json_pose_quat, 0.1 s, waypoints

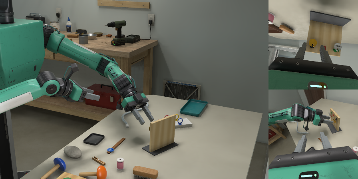R 604 -164 252, 46 79 -41, 82 -55 -13, 44. L 796 -49 128, 71 -39 -58, 48 88 0, 43. Camera 1200 -1274 707, -33 88 -32, 93 36 2
{"right": {"position": [0.604, -0.164, 0.252], "rotation": [0.304, -0.757, -0.363, -0.451], "gripper": 0.044}, "left": {"position": [0.796, -0.049, 0.128], "rotation": [0.443, 0.220, 0.862, -0.115], "gripper": 0.043}}

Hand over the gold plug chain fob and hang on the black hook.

{"right": {"position": [0.605, -0.164, 0.251], "rotation": [0.306, -0.757, -0.362, -0.451]}, "left": {"position": [0.761, -0.030, 0.151], "rotation": [0.397, 0.226, 0.883, -0.105]}}
